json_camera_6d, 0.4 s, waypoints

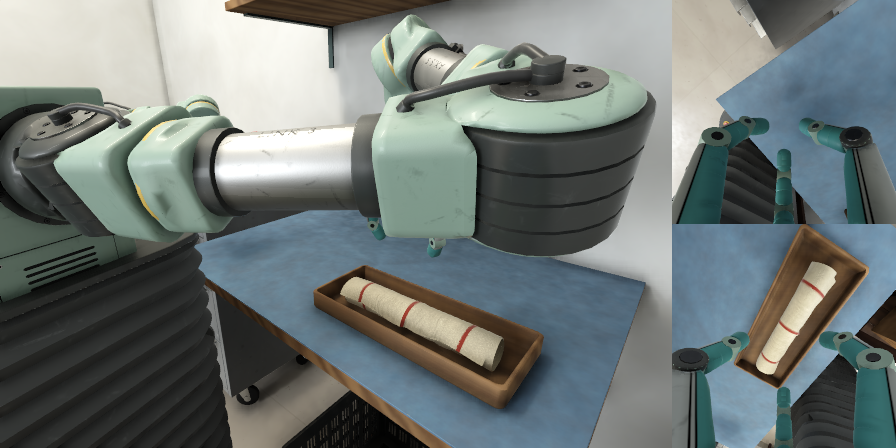R 120 11 535, 13 90 42, -70 38 -61, 89, tips 0 -52 147, 46 26 147, -46 26 147. L -305 -28 907, 2 94 34, 72 -25 64, 40, tips 0 28 146, 24 -14 146, -24 -14 146. Base. Camera 368, -3 -94 -33
{"right": {"position": [0.120, 0.011, 0.535], "rotation": [0.707, 0.218, -0.673, -0.696, 0.382, -0.607], "gripper": 0.089, "thumb": [0.000, -0.052, 0.147], "index": [0.046, 0.026, 0.147], "middle": [-0.046, 0.026, 0.147]}, "left": {"position": [-0.305, -0.028, 0.907], "rotation": [-0.690, -0.228, 0.687, 0.723, -0.248, 0.645], "gripper": 0.040, "thumb": [0.000, 0.028, 0.146], "index": [0.024, -0.014, 0.146], "middle": [-0.024, -0.014, 0.146]}, "base": [0.000, 0.000, 0.000]}

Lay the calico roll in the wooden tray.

{"done": true}
